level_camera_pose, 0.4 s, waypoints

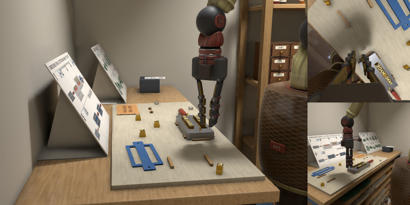R 157 265 943, 0 100 1, -88 0 47, 18. Base. Camera 1197, 0 22 97, 100 1 0
R539566486500600501412500547018 B500500500

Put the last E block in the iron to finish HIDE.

R539567458500600500472500596026 B501500500
